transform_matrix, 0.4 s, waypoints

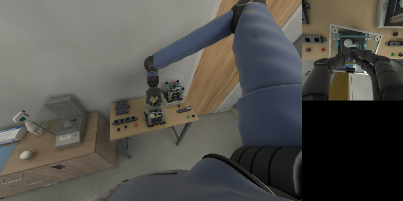R 652 -184 209, 0 -6 -100, -5 -100 6, 13, tips 0 -18 176, 15 18 178, -15 17 178. Base. Head -14 48. Camera 134 -26 858, 64 -16 -75, -25 -97 0
matrix: 0.999 -0.050 0.000 0.652 -0.050 -0.997 -0.063 -0.184 0.003 0.063 -0.998 0.209; gripper: 0.013; thumb: 0.000 -0.018 0.176; index: 0.015 0.018 0.178; middle: -0.015 0.017 0.178
base: 0.000 0.000 0.000
head: -0.250 0.838

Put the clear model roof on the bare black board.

matrix: 0.996 0.094 0.008 0.642 0.095 -0.994 -0.062 -0.184 0.002 0.062 -0.998 0.188; gripper: 0.000; thumb: 0.000 0.005 0.165; index: 0.015 -0.001 0.170; middle: -0.015 -0.001 0.170
base: 0.000 0.000 0.001
head: -0.249 0.838
